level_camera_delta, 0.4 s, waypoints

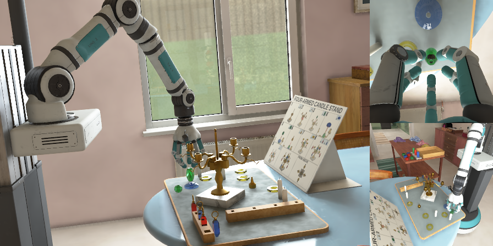R -24 455 1726, 0 100 0, -55 0 83, 41, tips 0 -29 146, 27 -9 147, 17 22 147, -17 23 147, -26 -8 146. Base. Camera 543, -2 17 99, 100 9 0

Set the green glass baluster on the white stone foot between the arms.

R501539500500500500501t500500500i500500500m500500500r500500500l500500500 B500500500
